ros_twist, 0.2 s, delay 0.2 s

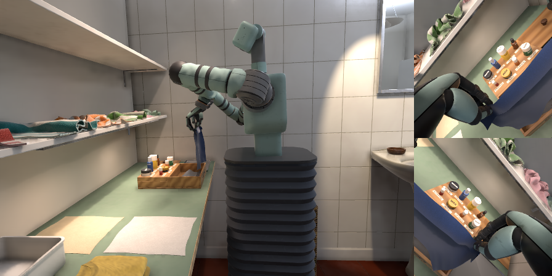R 339 -330 306, -10 0 -99, 99 5 -10, 0, tips 14 38 103, 18 47 105, 4 44 104. L 329 -142 306, -10 0 -99, -99 -5 10, 0, tips 12 -35 103, 18 -45 105, 3 -44 104. Base. Camera 77 1150 438, 14 -98 -14, -99 -14 -4

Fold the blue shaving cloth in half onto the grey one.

right_twist: {linear: {x: 0.021, y: -0.014, z: -0.011}, angular: {x: 0.00, y: 0.00, z: 0.00}}
right_gripper: {position: 0.000}
right_thumb: {thumb_x: 0.000, thumb_y: 0.000, thumb_z: 0.000}
right_index: {index_x: 0.000, index_y: 0.000, index_z: 0.000}
right_middle: {middle_x: 0.000, middle_y: 0.000, middle_z: 0.000}
left_twist: {linear: {x: 0.017, y: -0.017, z: -0.014}, angular: {x: 0.00, y: 0.00, z: 0.00}}
left_gripper: {position: 0.000}
left_thumb: {thumb_x: 0.000, thumb_y: 0.000, thumb_z: 0.000}
left_index: {index_x: 0.000, index_y: 0.000, index_z: 0.000}
left_middle: {middle_x: 0.000, middle_y: 0.000, middle_z: 0.000}
cmd_vel: {linear: {x: 0.000, y: 0.000}, angular: {z: 0.00}}
